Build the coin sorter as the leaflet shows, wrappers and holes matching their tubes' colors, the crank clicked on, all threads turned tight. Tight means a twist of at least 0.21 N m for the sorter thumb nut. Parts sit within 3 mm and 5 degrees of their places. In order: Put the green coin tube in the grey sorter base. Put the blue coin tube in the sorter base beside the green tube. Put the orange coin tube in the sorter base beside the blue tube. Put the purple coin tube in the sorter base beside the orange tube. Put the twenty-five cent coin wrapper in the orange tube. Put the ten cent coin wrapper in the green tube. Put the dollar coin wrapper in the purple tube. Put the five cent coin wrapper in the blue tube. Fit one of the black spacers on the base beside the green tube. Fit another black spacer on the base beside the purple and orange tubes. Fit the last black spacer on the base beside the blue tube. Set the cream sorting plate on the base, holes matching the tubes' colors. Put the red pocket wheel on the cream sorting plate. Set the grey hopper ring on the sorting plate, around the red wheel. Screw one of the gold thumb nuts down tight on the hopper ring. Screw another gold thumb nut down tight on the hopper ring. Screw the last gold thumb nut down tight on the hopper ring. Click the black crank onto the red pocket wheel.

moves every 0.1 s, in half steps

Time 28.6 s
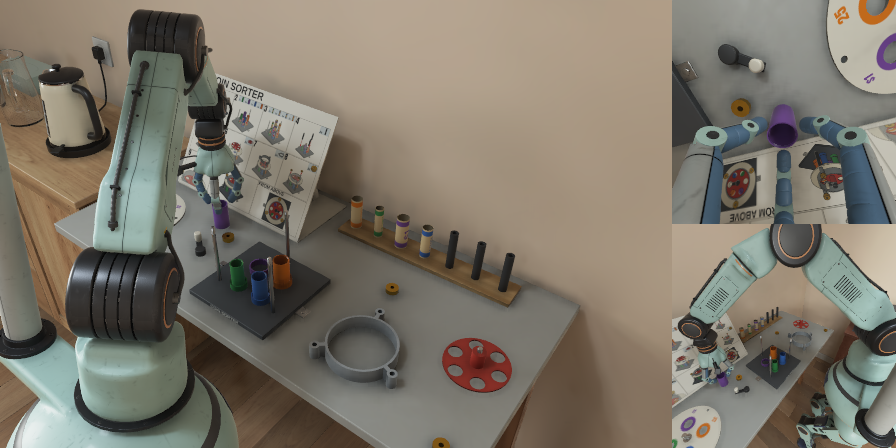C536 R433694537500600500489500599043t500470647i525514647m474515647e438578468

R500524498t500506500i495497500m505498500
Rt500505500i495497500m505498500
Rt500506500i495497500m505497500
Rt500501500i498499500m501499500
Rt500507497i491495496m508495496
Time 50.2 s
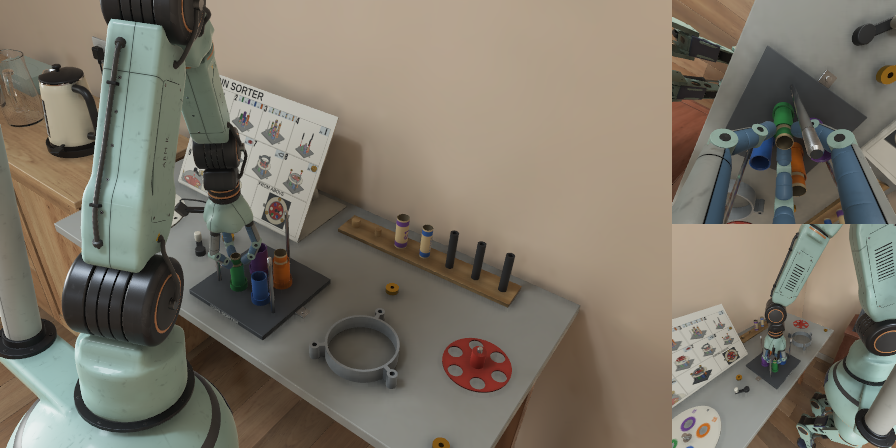C536 R451689480503600502556497583024t500479647i517510646m482510647e446551435

Rt500490500i509506500m491505500
Ri505503500
Rt500499500m499501500
hold
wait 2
R500496500
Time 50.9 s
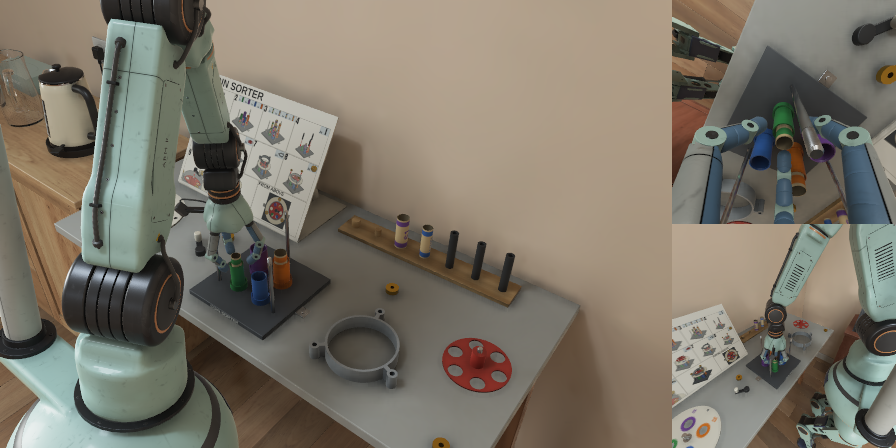C536 R451689480503600502556497583044t500470647i526515647m474515647e446551435

R500492500
R500480500
R500464500
R500442500
R500418500
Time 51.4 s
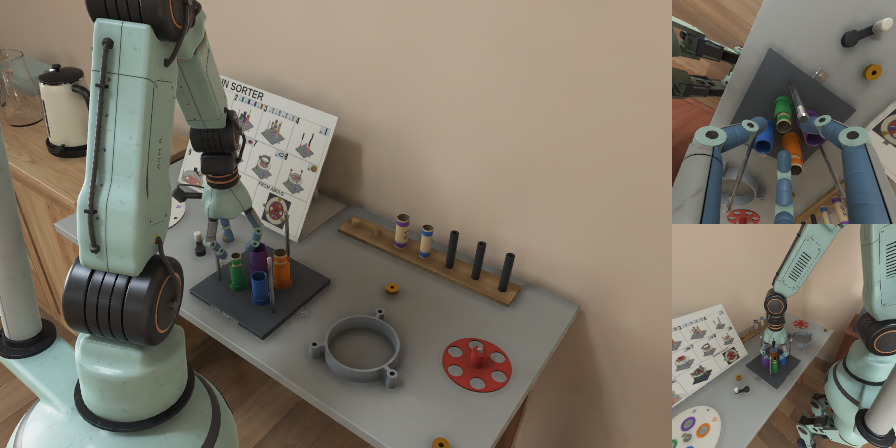C536 R452679480504600502555496583044t500470647i526515647m474516647e445547428

R510404505
R529400513500496502500
R560422526498492502500
R589466539498486502500
R610500549498484500500
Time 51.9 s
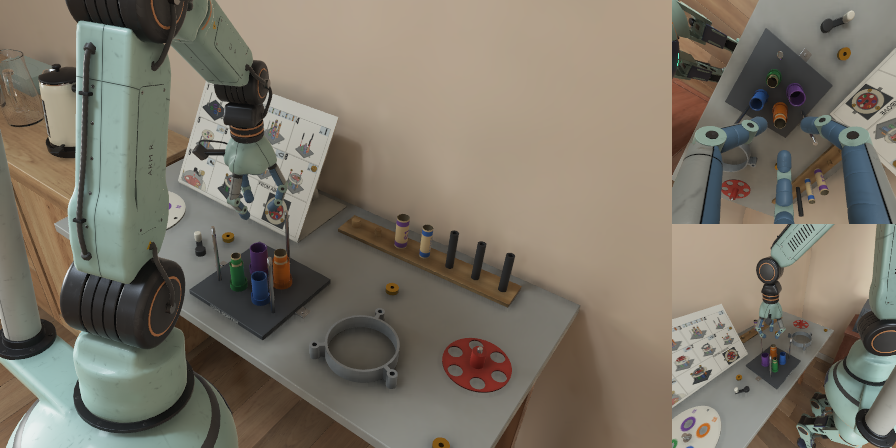C536 R466660486502600502549498587044t500470647i526515647m474516647e446544417

R616516551498484500500
R616520549500484500500
R614520547500484500500
R612518547500484498500
R614520549500484498500
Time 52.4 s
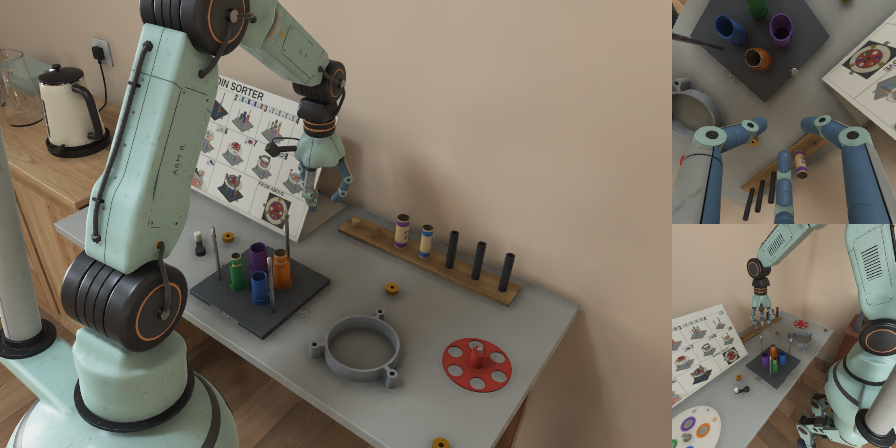C536 R497665500501600501535499593044t500470647i526515647m474516647e459553434

R614520549500484498500
R616520549500484500500
R614520547502484500500
R614520547502484498500
R604528544500484498500
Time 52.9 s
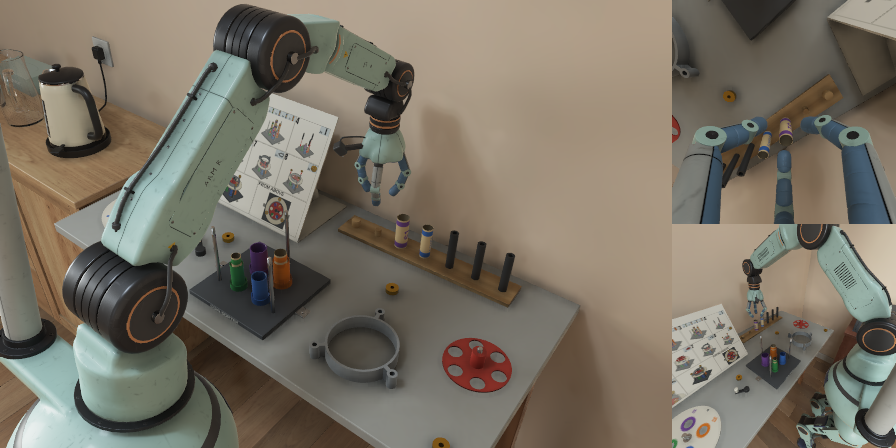C536 R527669513500600500521500598044t500470647i526515647m474516647e476571448

R589544539500488498500
R564554528500492498500
R533554513
R510542503
hold
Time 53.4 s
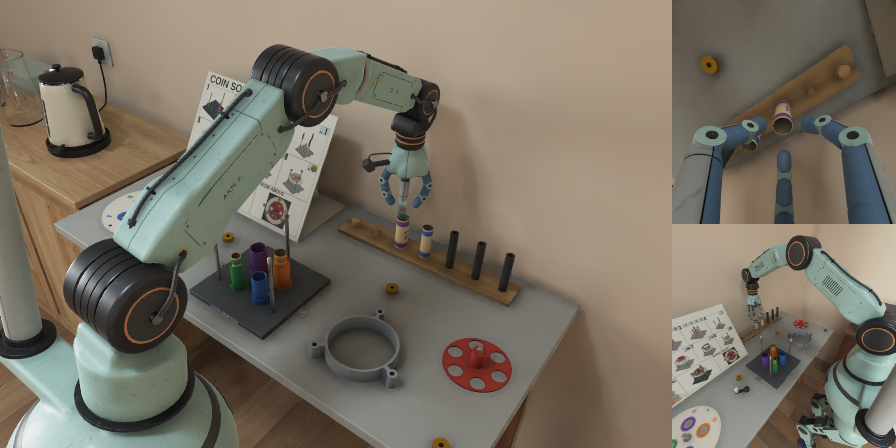C536 R538681517500600500516500599044t500470647i526515647m474516647e486587455

hold
R500500502
hold
hold
R504518500500498500500t500505500i496498500m505497500
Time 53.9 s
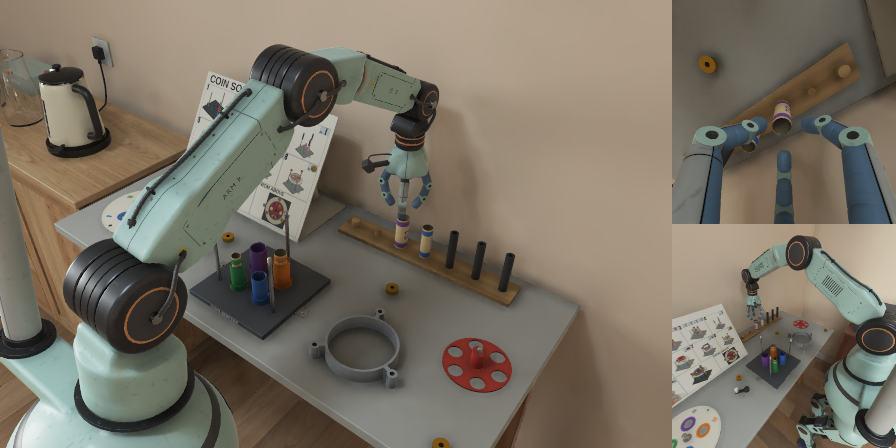C536 R538681518500600500516500599044t500470647i526515647m474516647e486587455

R506536501
R506544503t500505500i496498500m505497500
R502540502t500505500i496497500m505497500
R500524500t500505500i496497500m505497500
Rt500505500i496497500m505497500
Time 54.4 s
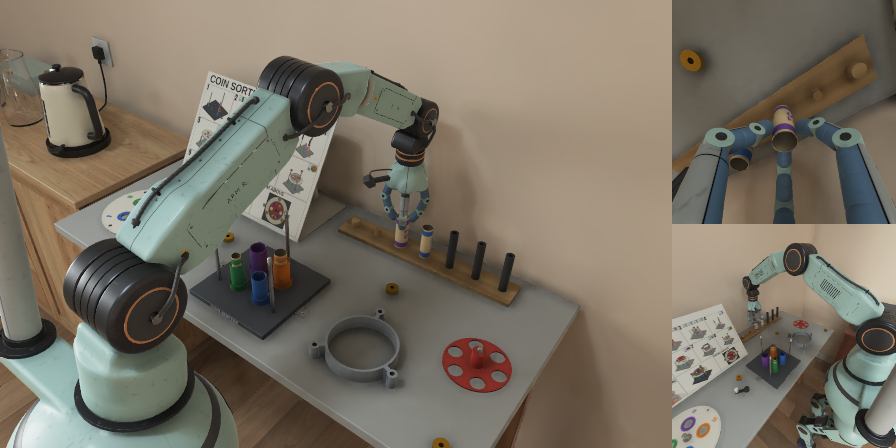C536 R539690518500600500515500599029t500478647i521512647m481511647e488592457

Rt500505500i496498500m505497500
Rt500501499i498499499m502498499
Rt500505498i493496497m507496496
Rt500509496i488493494m512493493
R500496500t500511495i486492493m514492492
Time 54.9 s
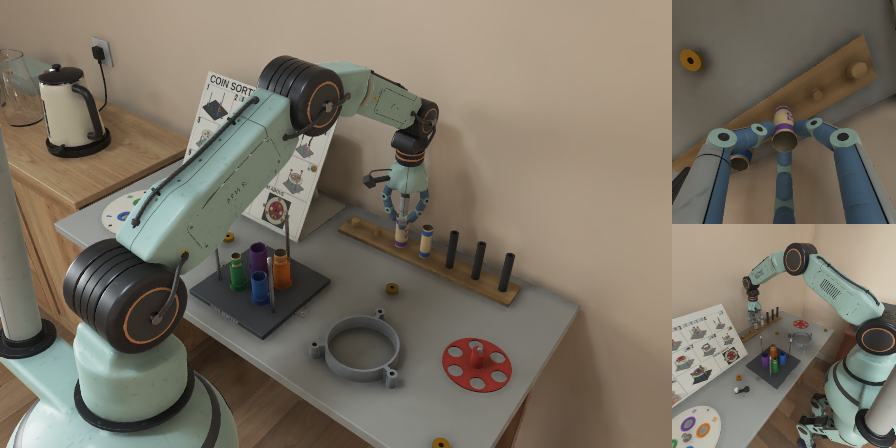C536 R539690518500600500515500599024t500480647i519510646m484510646e488592457

R500478500i486493493m513492493
R498458500
R492440497m512492494
R479430492500496500500
R443432483502488500500
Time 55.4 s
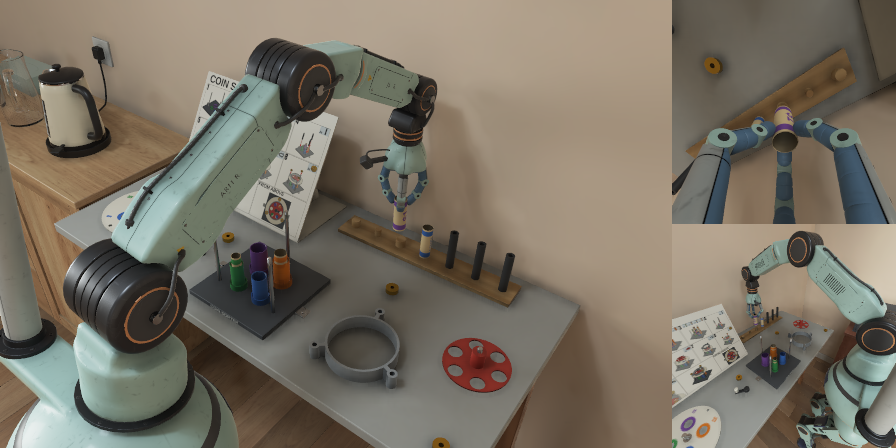C536 R536676517500600501513499599023t500481646i518510646m484510646e485584454

R408436471502482500500
R391436466502480500500
R389440465500478502500
R391442466500478502500
R389440465500478502500
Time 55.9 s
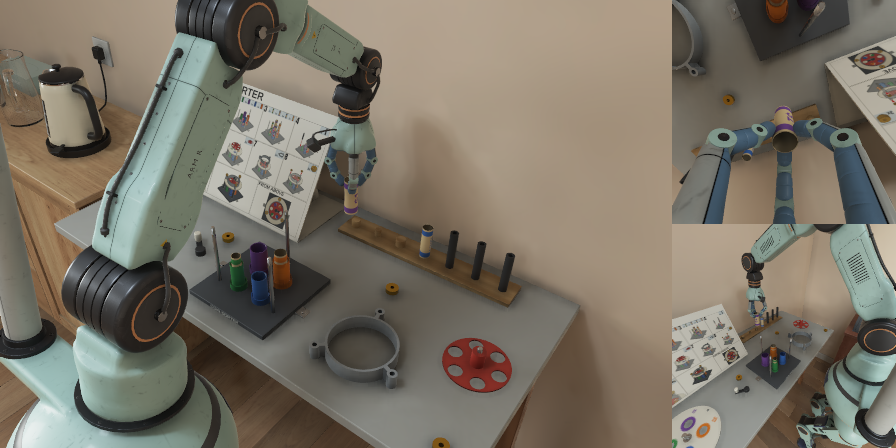C536 R507660508501600503493497600023t500481646i518510646m484510646e467560441

R389440465500480502500
R389440465500480504500
R393446466502478504500
R391456467502478502500
R397482468500480502500
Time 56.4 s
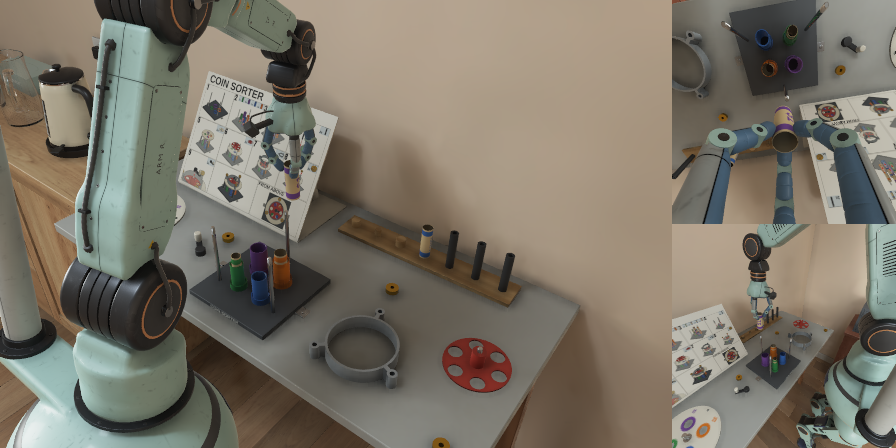C536 R480647499500600504475496597023t500481646i518510646m484510646e450547424

R402508471500482504500
R428542479500486504500
R451568485500490502500
R473580491500494502500
R486576497
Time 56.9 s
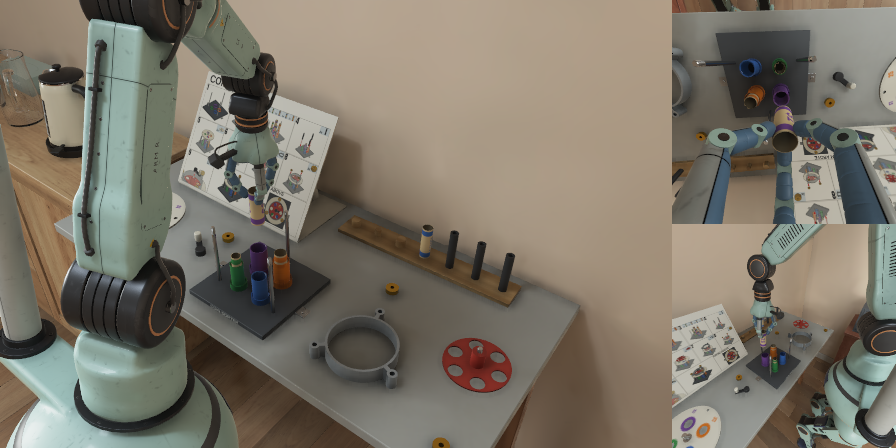C536 R462661494498600504464495593023t500481646i518510646m484510646e447545422

R496566498
R498554500
R500530500
R500510500
hold
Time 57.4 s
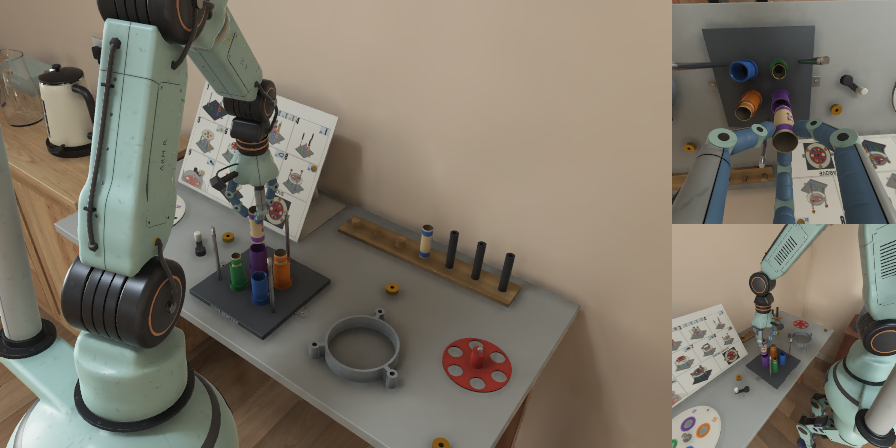C536 R462670493497600504464495593023t500481646i518510646m484510646e449548429

Ri487494494m512491494
R500500500
R500510496498500500500
R501522494
R500524496498500500500
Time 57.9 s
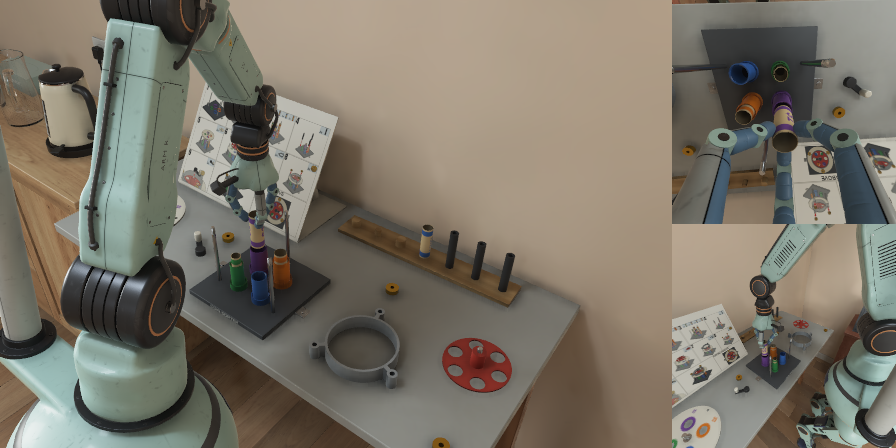C536 R462674493497600503464496593023t500481646i518510646m484510646e449549430

R500520498
R500528500
R500540500
R500550500
R500554500
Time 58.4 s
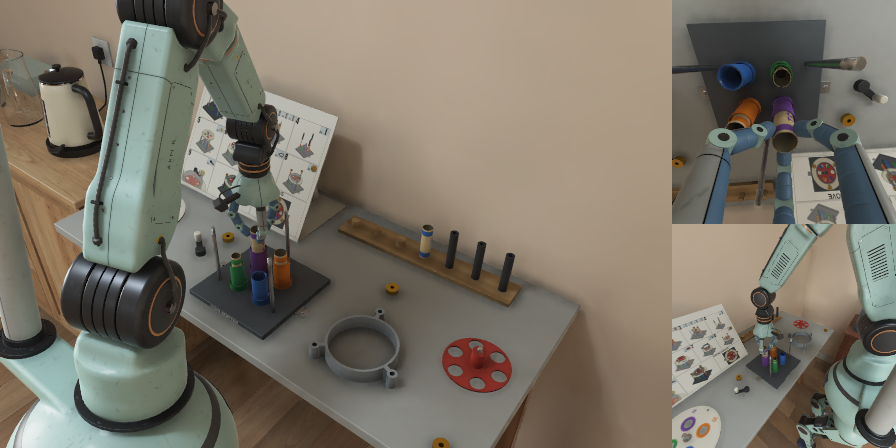C536 R462684493497600503464496593023t500481646i518510646m484510646e451552437

R500546500
R500530500
R500516500
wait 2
Rt500507497i490494495m509494495
R500498500t500503499i497498499m503498499
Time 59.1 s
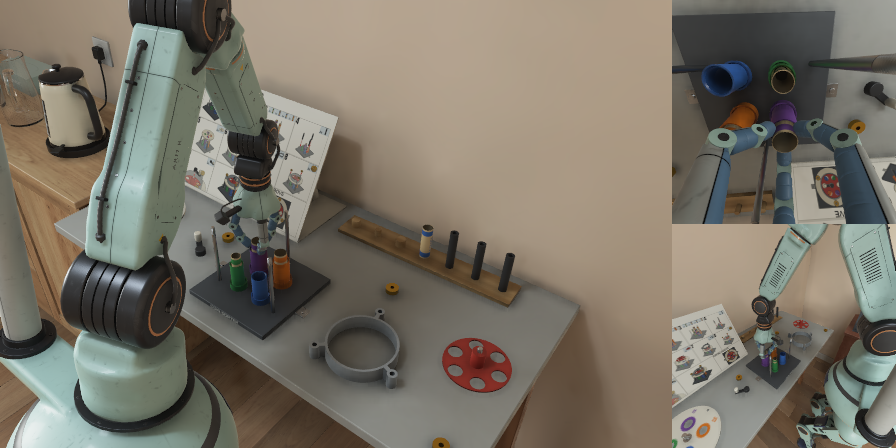C536 R462690493497600503464496593023t500481646i518510646m484510646e452556442

Rt500499500i501501500m499501500
Rt500497500i503502500m497502500
Rt500495500i504503500m496502500
Rt500493500i506503500m493504500
Rt500495500i503502500m495503500
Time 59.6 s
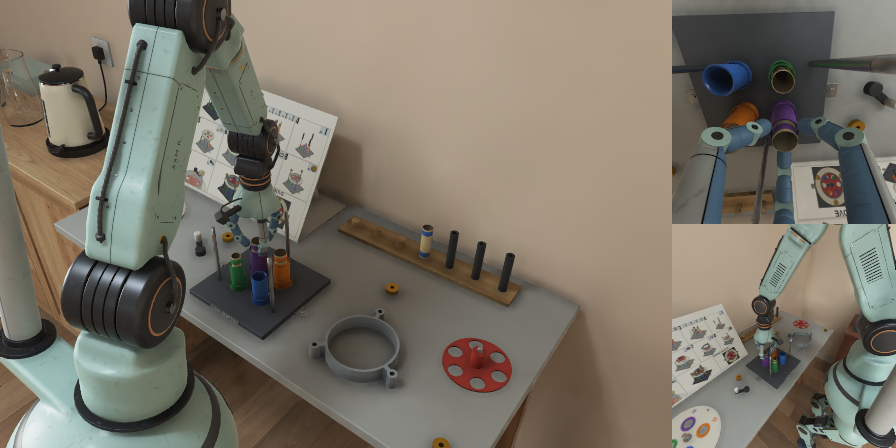C536 R462689493497600503464496593034t500475646i522513646m479512647e452556442

hold
Rm499500500
hold
R500498500
R500494500
R500486500
R500472500
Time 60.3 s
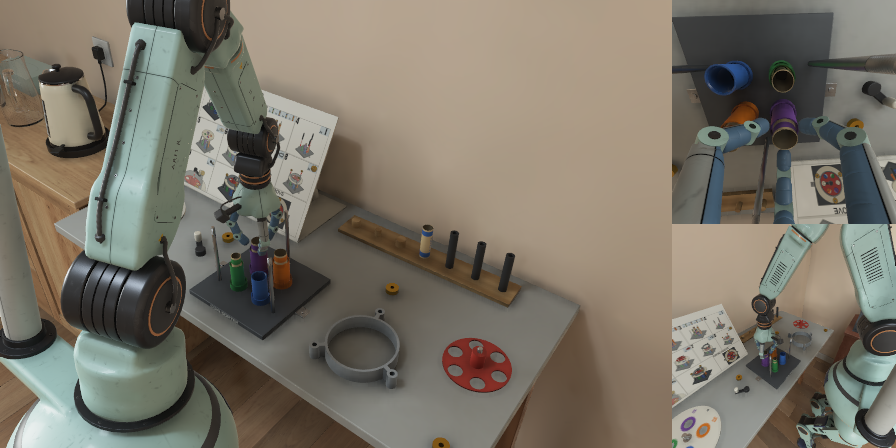C536 R462688493497600503464496593039t500472646i524514646m476514647e452555440

R500454500
R500426500
R504404500
R528400505498506500500
R557414509498514500500
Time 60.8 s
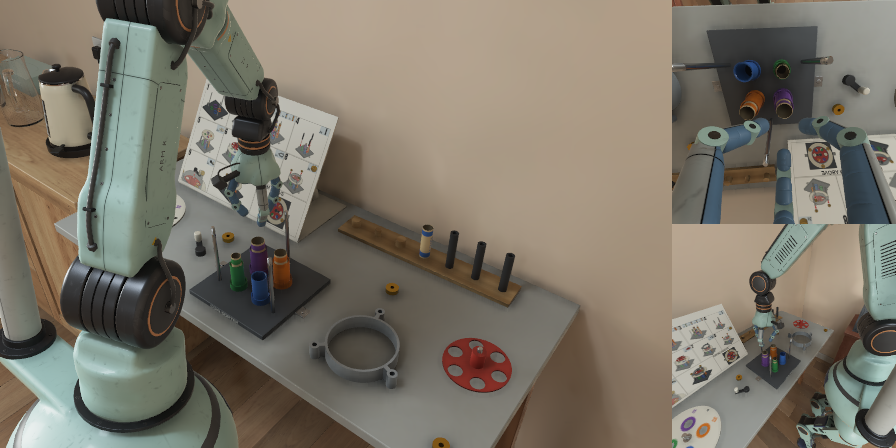C536 R464667493498600503466496594039t500472646i524514646m476514647e449548427

R589456516498524500500
R613500521498528500500
R624524524498532500500
R626528524498532498500
R624528522498532498500
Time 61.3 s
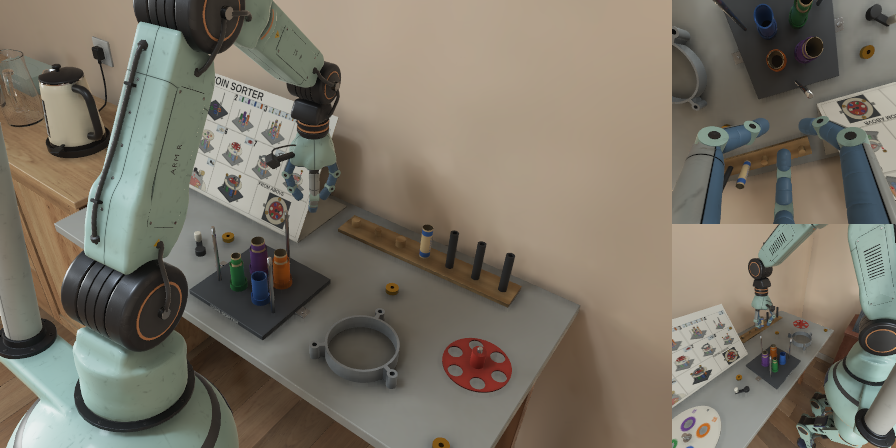C536 R493665498498600502491498600039t500472646i524514646m476514647e459553434

R624528522498532498500
R622530522498530498500
R626530522500532496500
R624528522500532496500
R624528522498532498500
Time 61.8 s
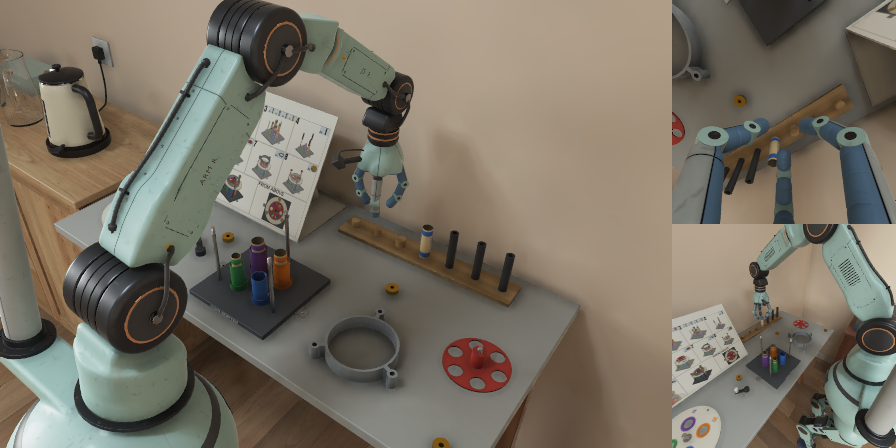C536 R527672504499600501520499598039t500472646i524514646m476514647e477569445

R619530521498530498500
R613530521500528498500
R579534514500520498500
R542538506500510498500
R516524504
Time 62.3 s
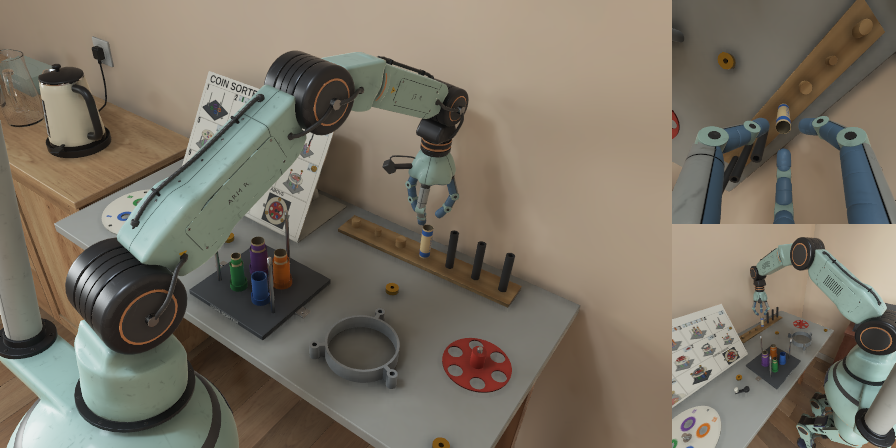C536 R551680508499600500540501592039t500472646i524514646m476514647e492589451

R504508502
hold
hold
R504518500t500504500i496498500m505498500
R508536501500502500500
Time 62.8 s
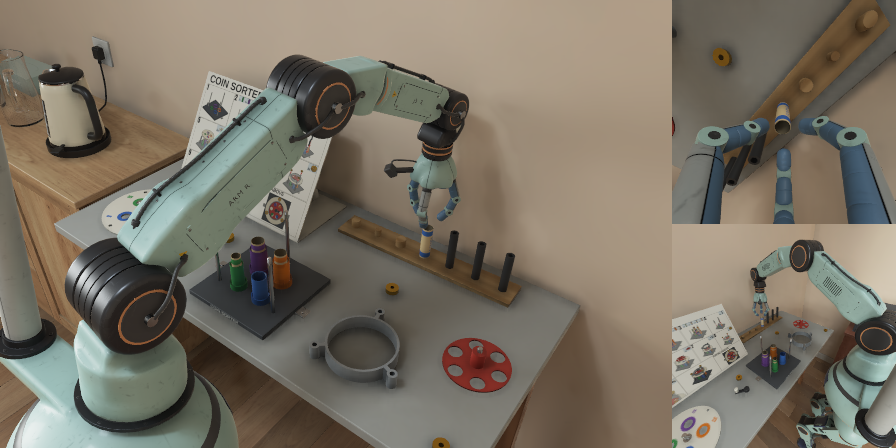C536 R551682509500600500540500592038t500473646i523514646m477513647e493590452

R506544501t500504500m505497500
R502540500t500504500i496498500m505497500
R500524500t500504500i497498500m504497500
Rt500504500i496498500m505497500
Rt500504500i496498500m505497500
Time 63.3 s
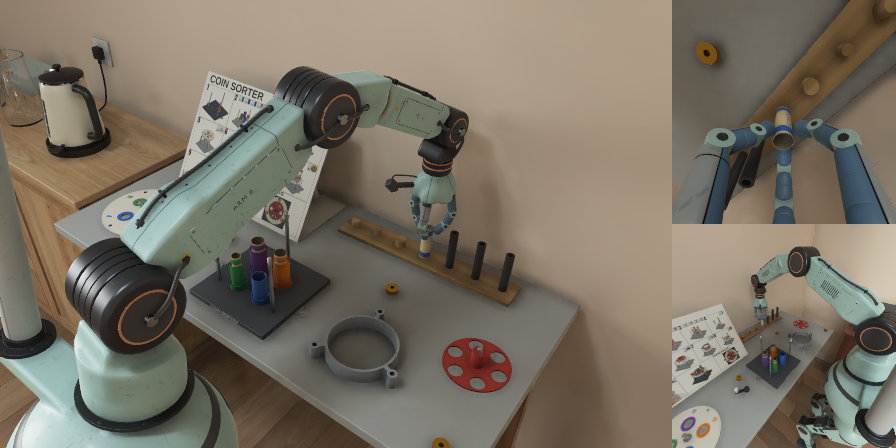C536 R552690509500600500541500591023t500480646i518511646m484509647e494594453

Rt500504500i496498500m505497500
Rt500501500i500499500m501499499
Rt500504498i495497497m506496496
R500498500t500508496i490494494m511494493
R500480500t500511495i486492493m514492492
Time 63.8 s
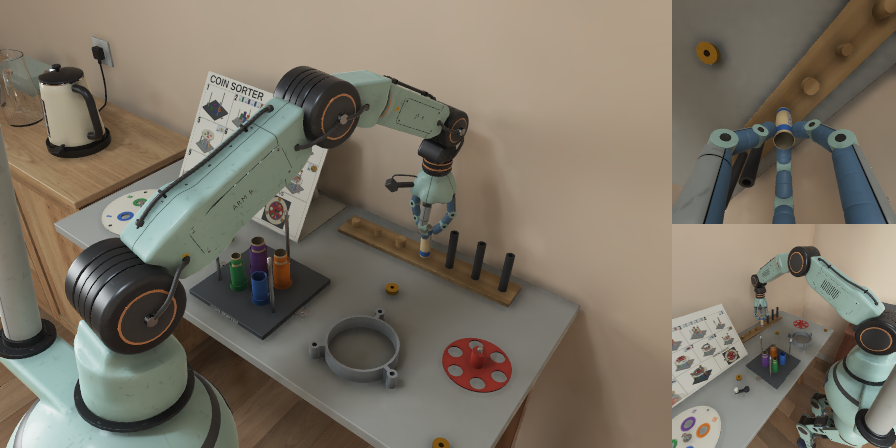C536 R552690509500600500541500591019t500482646i516509646m486508646e494594453

R498458500
R492442497
R479436492500502500500
R442450474500504500500
R405466459500508500500
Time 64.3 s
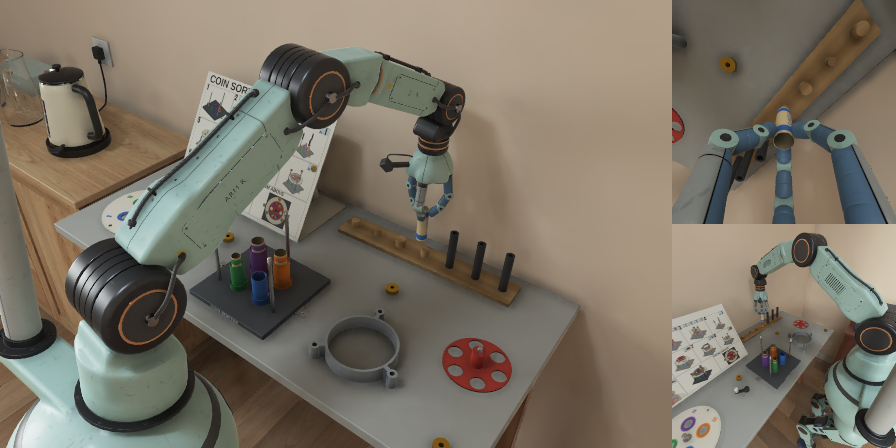C536 R549678508500600500542500591017t500482646i515509646m487507646e489582449

R386476449500510500500
R384478449500510500500
R384478449500510502500
R384478451500510502500
R384478449500510502500
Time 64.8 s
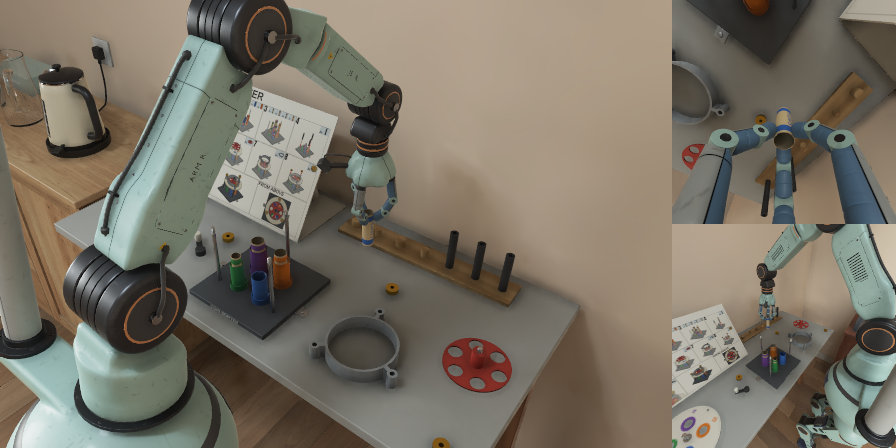C536 R515671493501600502550498586017t500482646i515509646m487507646e469558436

R384478449500510502500
R386478451500510502500
R388478451500510502500
R386478451500510502500
R388480451500510502500
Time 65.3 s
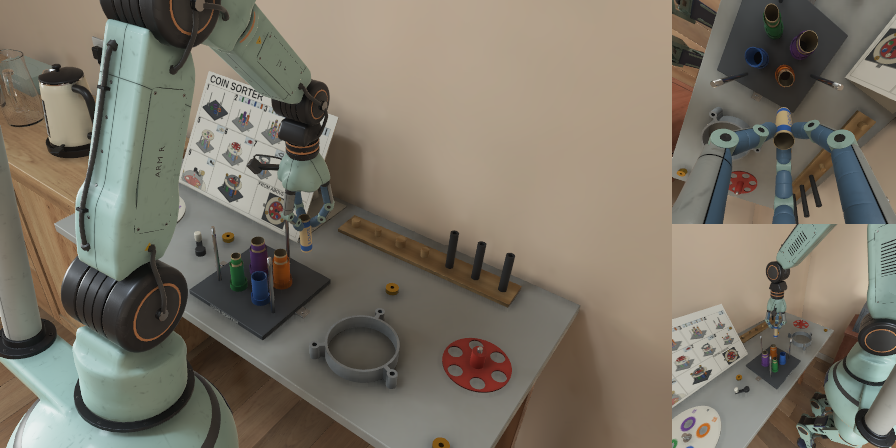C536 R488665480501600503557497582017t500482646i515509646m487507646e451545420

R394496454500510502500
R411516461500508502500
R444534477
R477540492
R494528499
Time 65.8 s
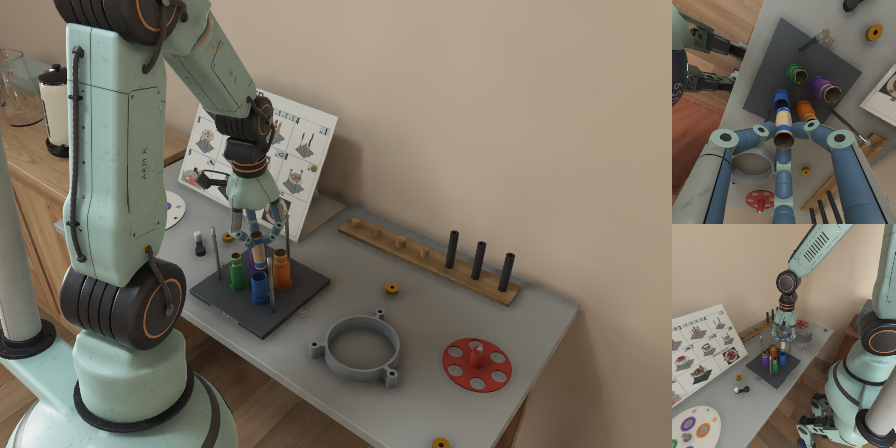C536 R465669471501600503562497578017t500482646i515509646m487507646e445543413

Rt500510495i488493494m512493494
R500502500500500502500
R500500500
hold
R500502500
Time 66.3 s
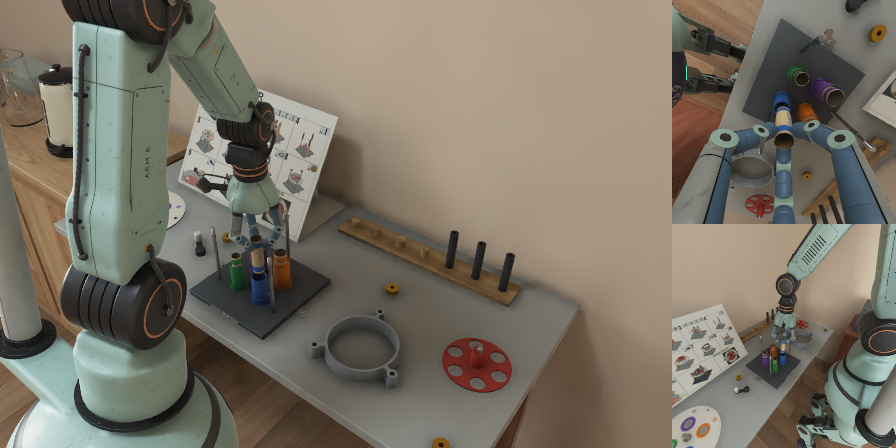C536 R465671471500600503562498578017t500483646i515509646m486508646e446543414

R500510498
R498520498
R498520500
R500520500
R500530500
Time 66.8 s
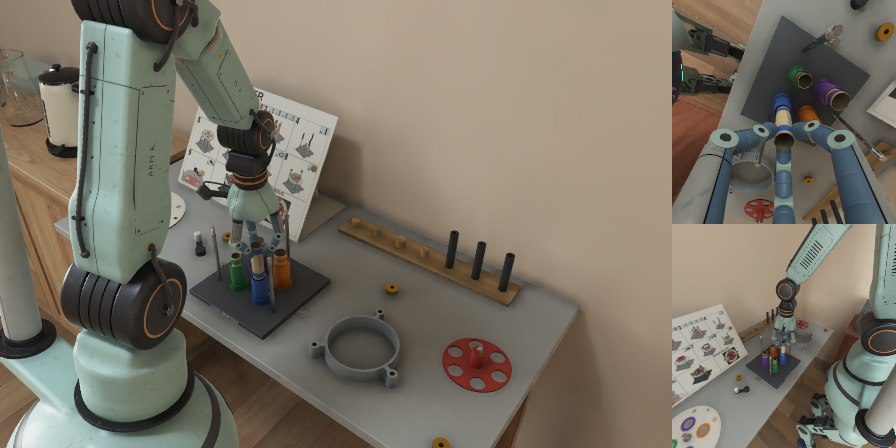C536 R465675470500600503562498578017t500483646i515509646m486508646e447544417

R500542500
R500550500
R500552500
R500544500
R500528500
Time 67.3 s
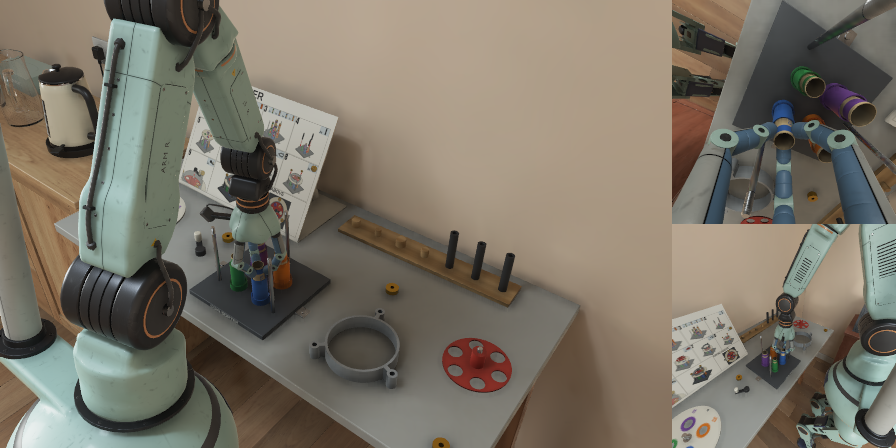C536 R465687470500600502562498578017t500483646i515509646m486508646e452549429

R500514500
R500504500i489492493m513494493
hold
hold
hold
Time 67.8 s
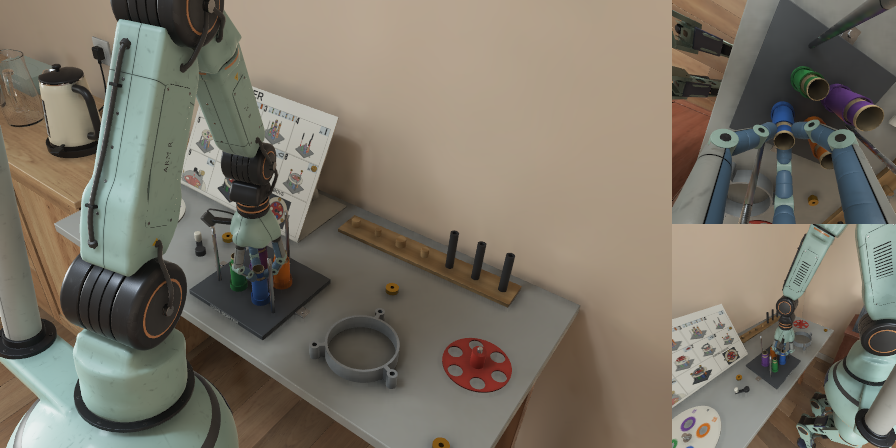C536 R465689470500600503562498578017t500483646i515509646m487508646e452550430

Rt500507497i491494496m509495496
Rt500502499i497498499m503498499
R500498500t500499500i501501500m499500500
Rt500497500i502502500m497502500
Rt500495500i504502500m496503500
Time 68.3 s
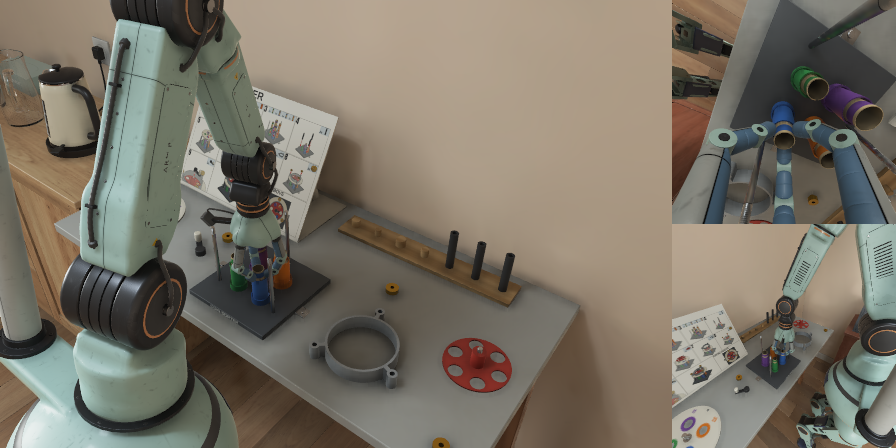C536 R465689470500600503562498578021t500481646i517510646m485509647e452549430

Rt500494500i505503500m493504500
Rt500496500i504502500
hold
hold
Rt500500501
R500498500i500500501
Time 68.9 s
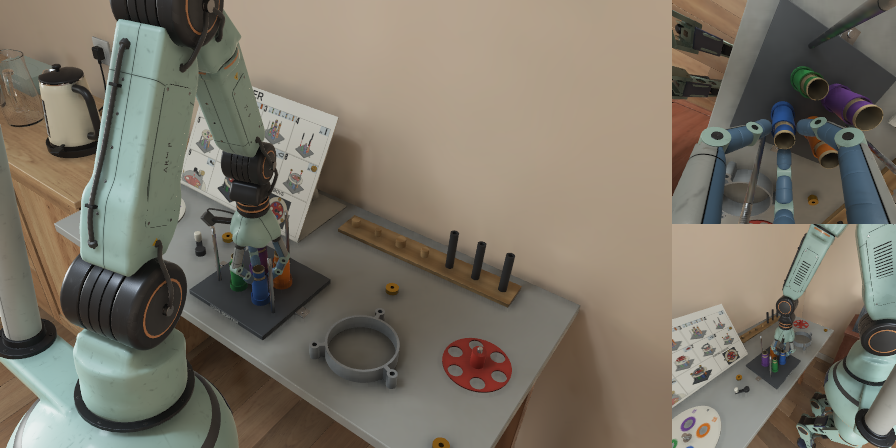C536 R465689470500600503562498578034t500475646i522513646m478513647e452549430

R500494500
R500488500
R500474500
R500458500
R500432500
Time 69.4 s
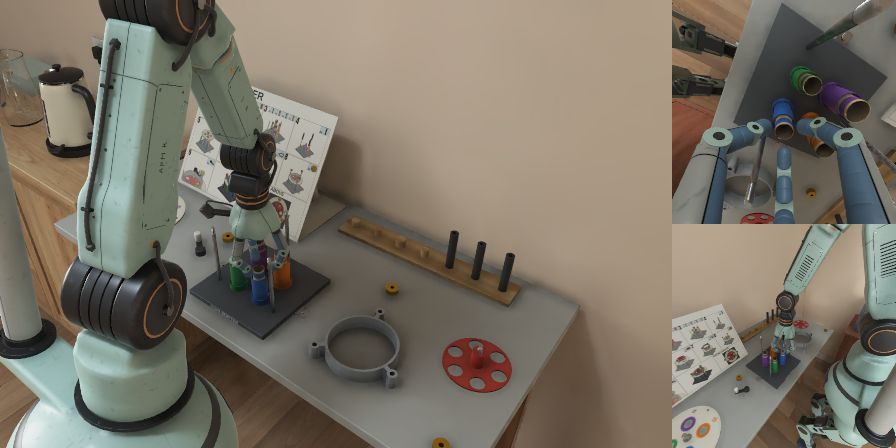C536 R465683470500600503562497578034t500475647i522513647m478513647e450547425

R508416503
R539424512500496500500
R574446521498490500500
R599478532498488500500
R613500535498486500500
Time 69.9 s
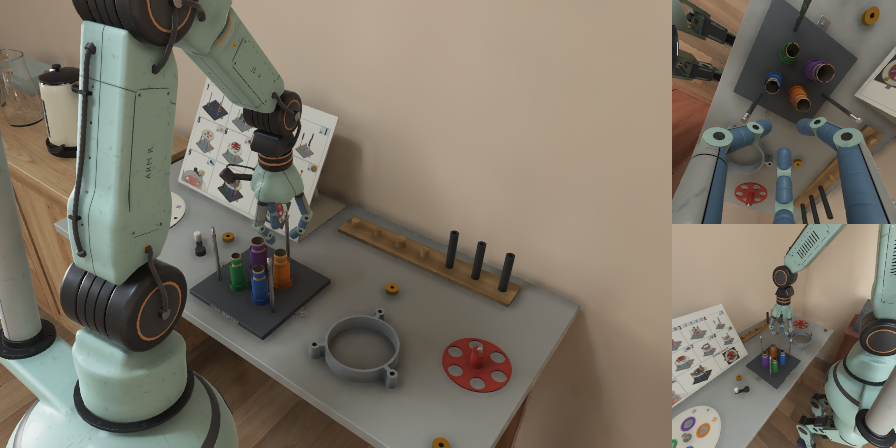C536 R479667475500600503558498582034t500475647i522513647m478513647e449544417

R615510535498486500500
R615512533498486498500
R615512533500486498500
R617512533500486498500
R615514535500486498500
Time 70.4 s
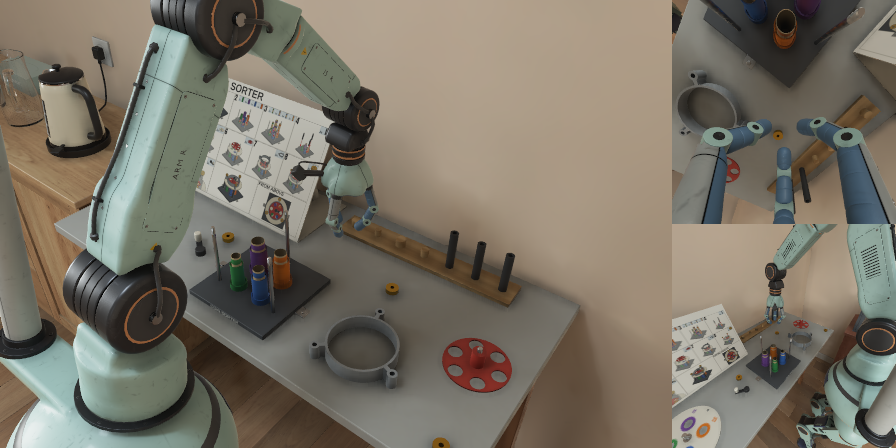C536 R510669484499600502546499589034t500475647i522513647m478513647e465554430

R617514535500484498500
R617512533500484498500
R615512533498486496500
R617514535498486496500
R615514535500486498500
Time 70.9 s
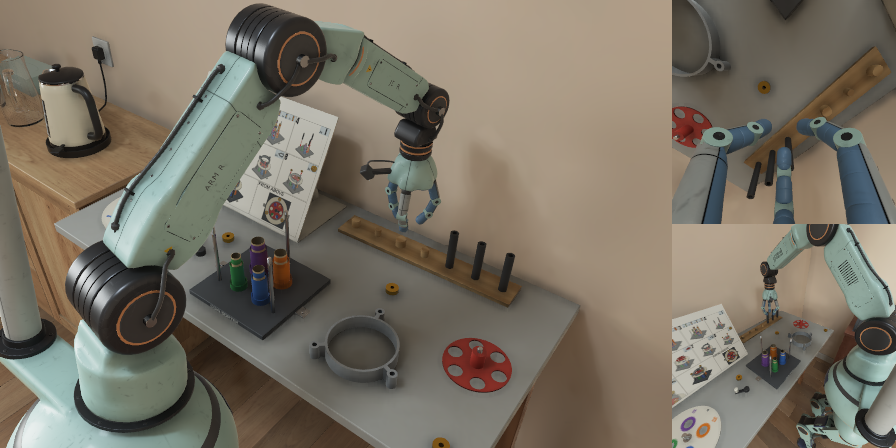C536 R538672492499600500535500594034t500475647i522513647m478513647e484570441

R613514533500486498500
R604514530500486498500
R572524523500490498500
R537532512
R514522505
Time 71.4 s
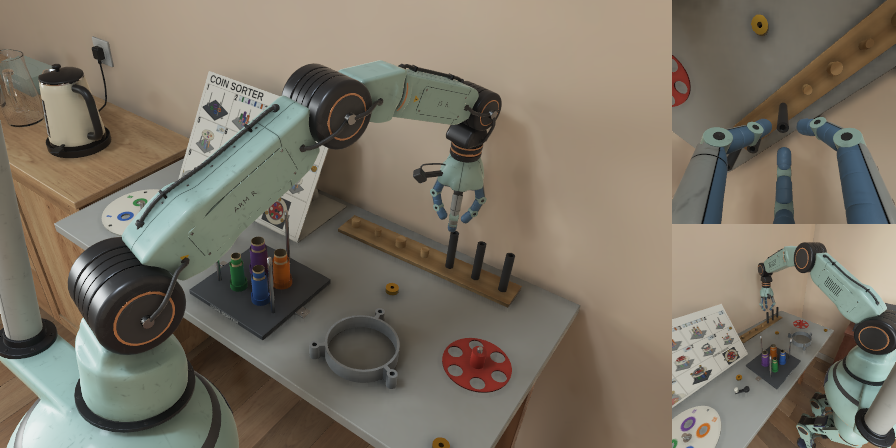C536 R563677500499600499524501597034t500475647i522513647m478513647e498592447

hold
hold
hold
R504520500t500506500i495497500m504497500
R506538501500498500500
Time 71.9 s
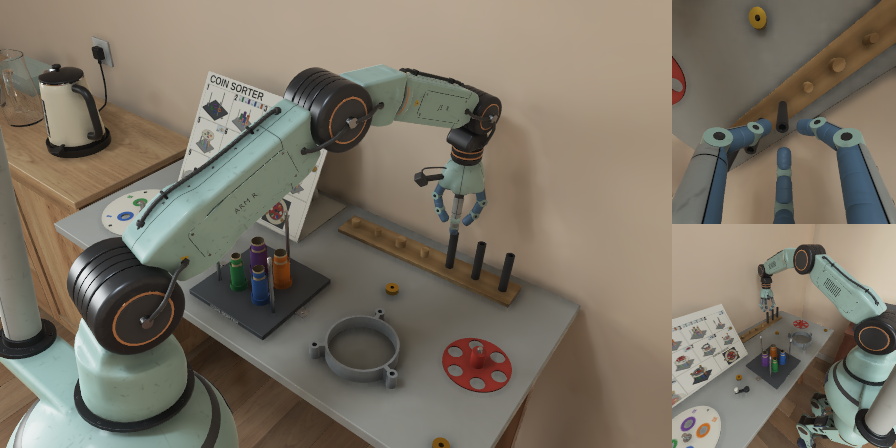C536 R564678500500600500524500597034t500476647i522513647m478513647e499593447

R506546501t500506500i495497500m504497500
R502538500t500506500i495497500m505498500
R500524500t500506500i495497500m505498500
Rt500506500i495497500m505498500
R500500500t500506500i494497500m505497500
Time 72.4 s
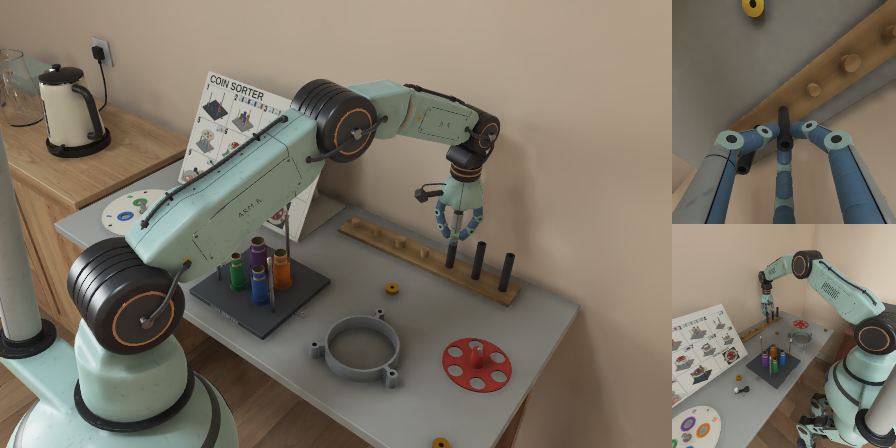C536 R565688500500600500524500597015t500486647i514508647m485509647e500597448

Rt500503498i495497497m504498498
Rt500509494i488493492m511493493
Rt500515491i481488487m518489488
R500496500t500517491i480488486m520488487
R500480500i481488487
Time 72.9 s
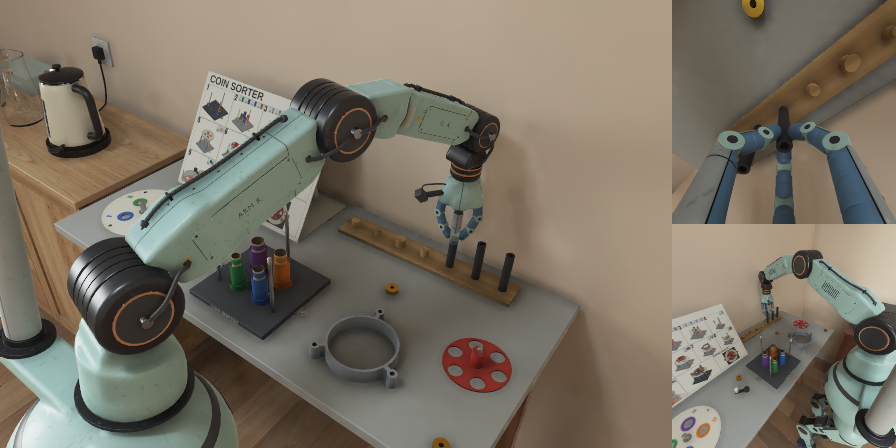C536 R565687500500600500524500597011t500488646i511507646m487508646e500597448

R498458500t500515492
R492442499
R478434498
R438444492502496500500
R399460486502494500500
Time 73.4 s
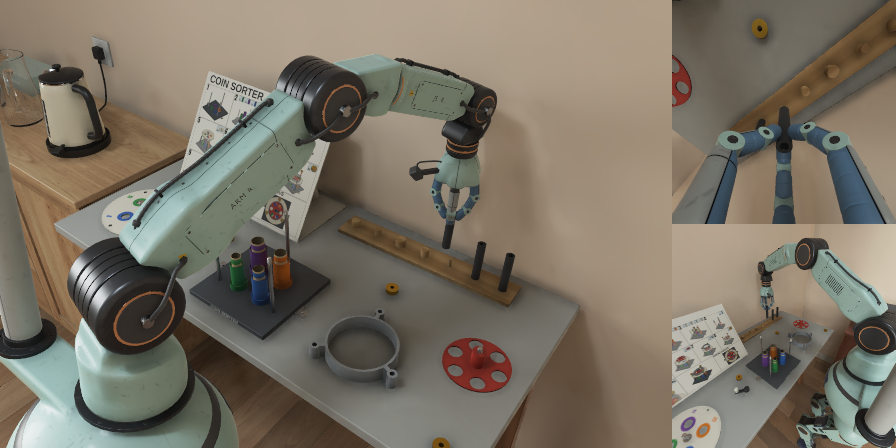C536 R559674499500600501522499597011t500488646i511507646m486508646e494585446

R379466484500492500500
R377468484500492500500
R379468484500494500500
R379468484500494500500
R379468484500492502500
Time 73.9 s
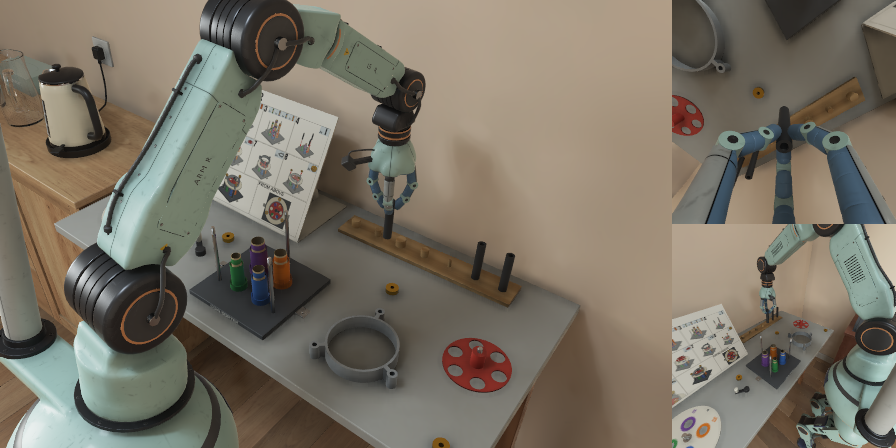C536 R526665495502600502516498599011t500488646i511507646m486508646e473560437

R379468484500492502500
R379468486500492502500
R377468486500492502500
R379468486500492502500
R377468486500492502500i482488488m521489487
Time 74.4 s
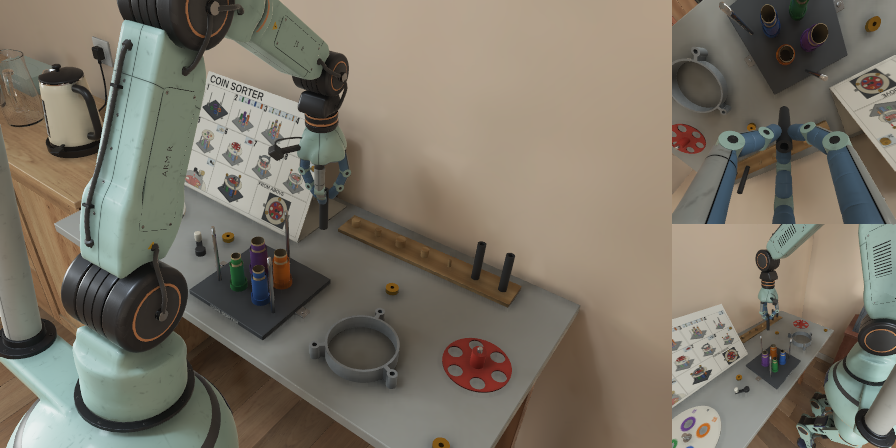C536 R492656491502600503508497600011t500488646i511507646m486507646e454548424

R379470486500494502500
R379468486500494502500
R381468487500492502500
R381468487500492502500
R383470487500492502500
